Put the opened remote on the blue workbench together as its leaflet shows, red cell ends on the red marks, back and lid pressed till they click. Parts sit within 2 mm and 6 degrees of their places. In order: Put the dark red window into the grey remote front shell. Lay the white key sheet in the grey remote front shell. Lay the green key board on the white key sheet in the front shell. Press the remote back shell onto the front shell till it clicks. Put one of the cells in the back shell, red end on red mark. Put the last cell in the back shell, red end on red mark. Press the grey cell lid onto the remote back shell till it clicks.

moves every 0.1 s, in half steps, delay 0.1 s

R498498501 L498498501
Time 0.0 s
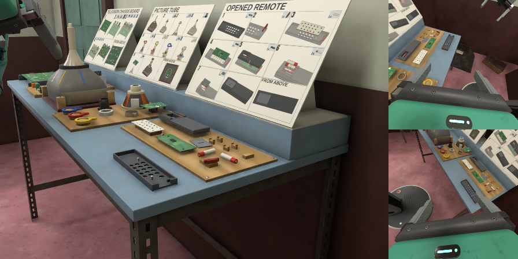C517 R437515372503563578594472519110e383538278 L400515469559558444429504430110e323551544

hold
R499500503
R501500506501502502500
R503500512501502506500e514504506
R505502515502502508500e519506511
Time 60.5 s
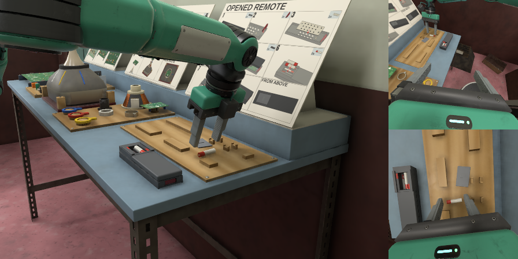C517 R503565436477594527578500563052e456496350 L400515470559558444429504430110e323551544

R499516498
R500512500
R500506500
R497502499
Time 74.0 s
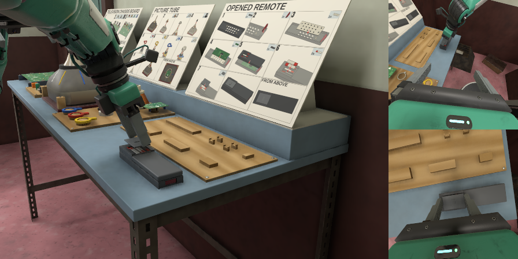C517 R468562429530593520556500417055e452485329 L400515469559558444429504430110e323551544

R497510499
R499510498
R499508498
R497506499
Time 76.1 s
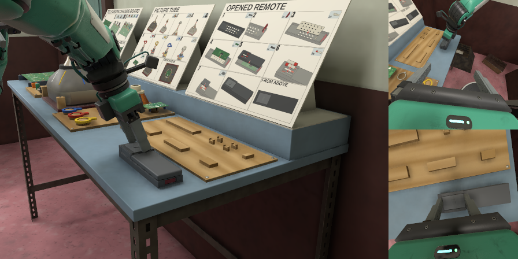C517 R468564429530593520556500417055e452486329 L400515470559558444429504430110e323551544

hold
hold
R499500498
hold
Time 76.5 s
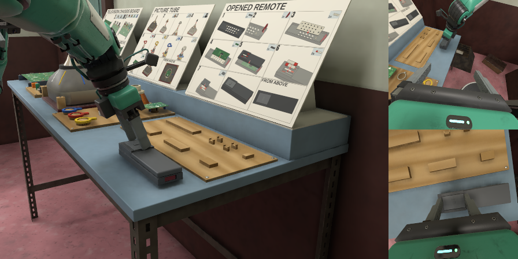C517 R468563430530593520556500417055e452486329 L400515469559558444429504430110e323551544

R499504498e502498504
R497506499e502498504
R497504499
R498502501500500500511
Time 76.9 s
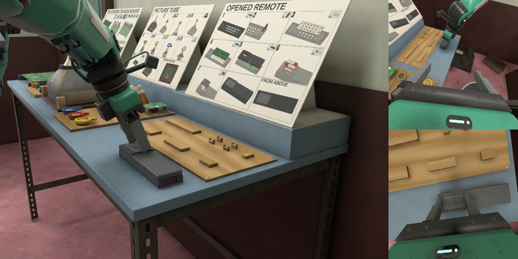C517 R468564429530593520556500417055e452486329 L400515470559558444429504430110e323551544

hold
hold
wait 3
R499492498500500500504
R498484496
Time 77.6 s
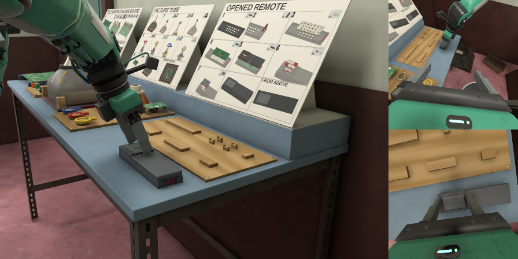C517 R468565430530593520556500417066e452486329 L400515469559558444429504430110e323551544

R495470494
R491458487
R487442473
R481432461e482466455
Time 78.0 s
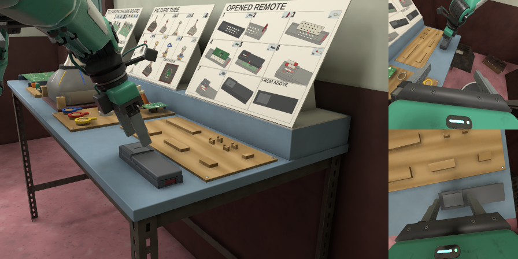C517 R467558427530593520556500417070e451482325 L400515470559558444429504430110e323551544

R477426449
R474426443
R476432447
R478440455
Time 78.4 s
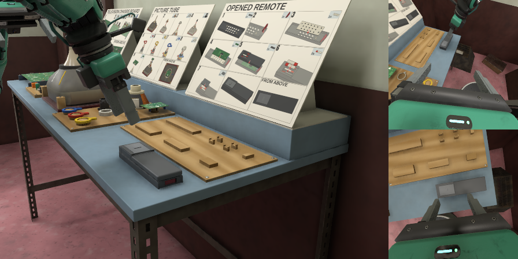C517 R463543417530593520556500417070e445476312 L400515469559558444429504430110e323551544

R484456468
R489472478
R495486489
hold
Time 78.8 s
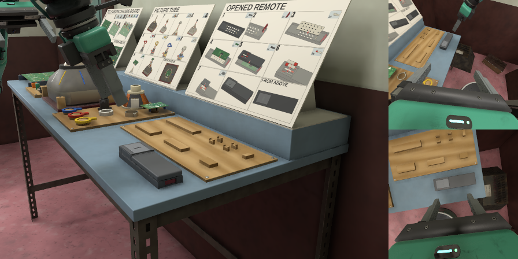C517 R460535410530593520556500417070e441474306 L400515469559558444429504430110e323551544

hold
hold
hold
hold
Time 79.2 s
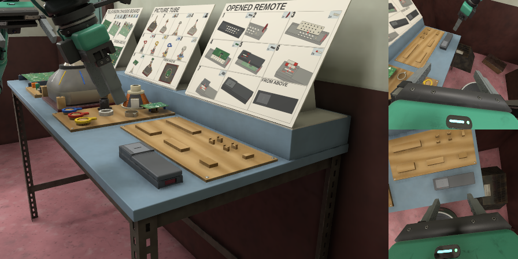C517 R460535410530593520556500417070e441474307 L400515469559558444429504430110e323551544

hold
hold
hold
hold
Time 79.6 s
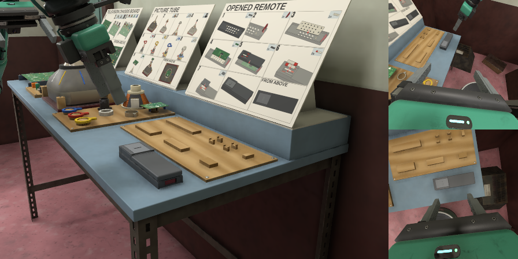C517 R460535410530593520556500417070e441474307 L400515469559558444429504430110e323551544

done
